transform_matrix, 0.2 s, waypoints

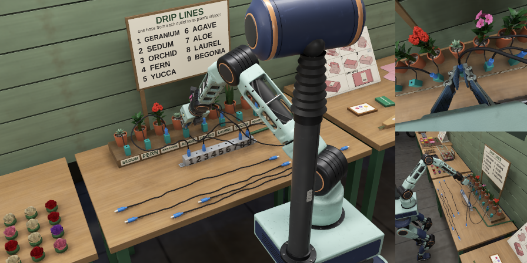R 753 131 117, 71 3 -70, 5 -100 2, 12. Base. Camera -688 583 984, 81 -28 -52, -37 -93 -8
matrix: 0.698 0.054 0.714 0.753 0.052 -0.998 0.025 0.131 0.715 0.019 -0.699 0.117; gripper: 0.012
base: 0.000 0.000 0.000

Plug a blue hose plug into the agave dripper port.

matrix: 0.710 0.054 0.703 0.752 0.055 -0.998 0.021 0.131 0.702 0.024 -0.711 0.107; gripper: 0.000
